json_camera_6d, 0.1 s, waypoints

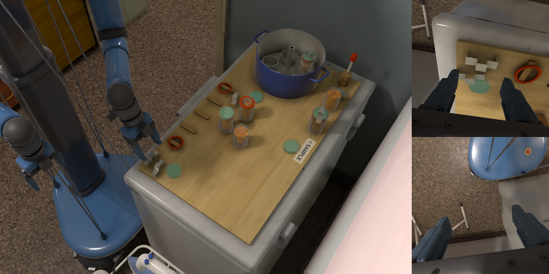R -480 113 1203, 1 57 82, 59 -66 46, 94. L -183 38 1275, 28 70 66, 59 -67 45, 65. Base. Camera 2000, -1 -57 -82
{"right": {"position": [-0.480, 0.113, 1.203], "rotation": [-0.806, -0.481, 0.345, 0.592, -0.664, 0.458], "gripper": 0.094}, "left": {"position": [-0.183, 0.038, 1.275], "rotation": [-0.757, -0.267, 0.596, 0.592, -0.666, 0.454], "gripper": 0.065}, "base": [0.000, 0.000, 0.000]}

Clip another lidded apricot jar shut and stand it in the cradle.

{"right": {"position": [-0.480, 0.113, 1.203], "rotation": [-0.806, -0.481, 0.345, 0.592, -0.664, 0.458], "gripper": 0.094}, "left": {"position": [-0.182, 0.040, 1.277], "rotation": [-0.757, -0.268, 0.595, 0.593, -0.664, 0.456], "gripper": 0.065}, "base": [0.000, 0.000, 0.000]}
